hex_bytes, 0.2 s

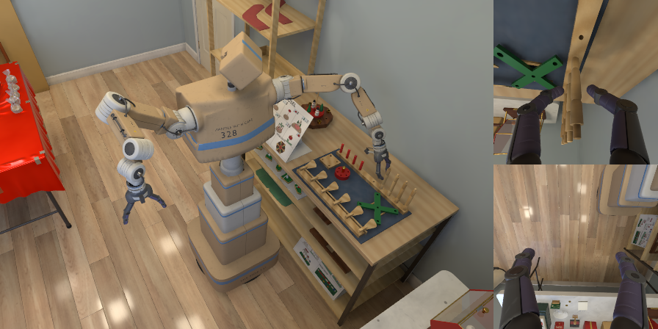R -357 1072 783, 0 100 0, 86 0 51, 126, tips 0 -74 146, 0 74 147. L 710 1292 1194, 33 89 -32, 70 0 72, 36, tips 0 26 146, 0 -27 146. Base. Camera 1417, 1 72 70, 100 -2 0

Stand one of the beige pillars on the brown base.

7F97FD8038008008000008008008008008008007F67F7829800800800C518007DA80080081D800800800800
